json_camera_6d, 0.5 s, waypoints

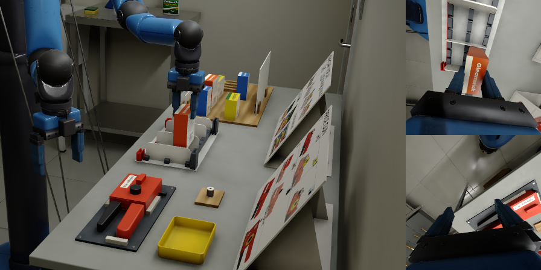R -328 62 1275, -6 93 37, 65 -25 72, 94. L -51 -62 1574, -6 92 38, 97 14 -19, 39. Base. Camera 683, 6 -92 -38
{"right": {"position": [-0.328, 0.062, 1.275], "rotation": [-0.761, -0.283, 0.584, 0.647, -0.249, 0.721], "gripper": 0.094}, "left": {"position": [-0.051, -0.062, 1.574], "rotation": [0.232, -0.355, 0.905, 0.971, 0.139, -0.194], "gripper": 0.039}, "base": [0.000, 0.000, 0.000]}

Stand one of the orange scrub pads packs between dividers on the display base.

{"right": {"position": [-0.328, 0.061, 1.275], "rotation": [-0.761, -0.283, 0.584, 0.647, -0.248, 0.721], "gripper": 0.094}, "left": {"position": [-0.053, -0.025, 1.589], "rotation": [0.232, -0.355, 0.906, 0.971, 0.139, -0.194], "gripper": 0.036}, "base": [0.000, 0.000, 0.000]}
